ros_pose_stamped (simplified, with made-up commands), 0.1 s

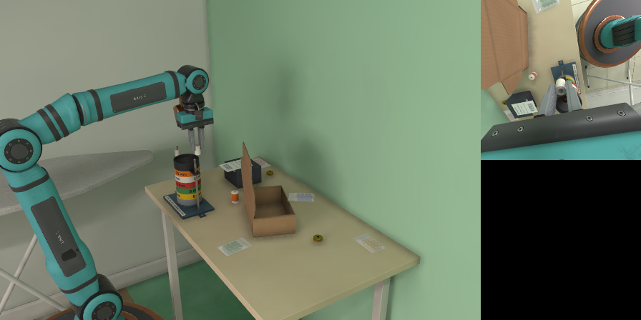R 476 -9 273, 0 -1 -100, -99 14 0, 19. Camera -273 -1287 870, 54 74 -41, 80 -60 -3
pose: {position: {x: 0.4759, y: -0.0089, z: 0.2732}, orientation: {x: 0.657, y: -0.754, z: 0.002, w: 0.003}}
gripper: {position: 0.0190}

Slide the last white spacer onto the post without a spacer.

pose: {position: {x: 0.4824, y: 0.0251, z: 0.2762}, orientation: {x: 0.655, y: -0.756, z: -0.001, w: 0.001}}
gripper: {position: 0.0130}
